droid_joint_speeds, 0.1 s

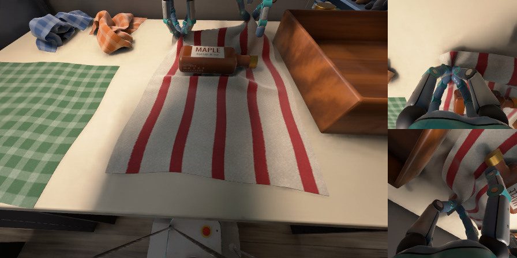R joints 67 17 -41 58 52 -99 -48, 577 -115 73, 5 0 -100, 1 100 0, 0, tips 0 3 120, 75 0 122, 0 16 121, -84 0 118. L joints 83 13 -81 44 -93 76 2, 581 57 37, 5 -1 -100, 72 -70 5, 5, tips 0 7 124, 8 0 123, 0 -12 123, -7 0 118. Torso joints 477. Base. Head 3 54. Camera 149 4 210, 58 3 -81, 5 -100 0

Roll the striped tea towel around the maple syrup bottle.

[-0.14, 0.12, 0.02, 0.50, -0.01, -0.17, 0.24, 1.00, 0.000, 0.000, 0.000, 0.000, 0.000, 0.000, 0.000, 0.000, 0.000, 0.000, 0.000, 0.000, 0.05, 0.31, -0.03, 0.71, -0.10, -0.03, 0.44, 1.00, 0.000, 0.000, 0.000, 0.000, 0.000, 0.000, 0.000, 0.000, 0.000, 0.000, 0.000, 0.000, 0.000, 0.000, 0.000, 0.00, 0.00, 0.00]
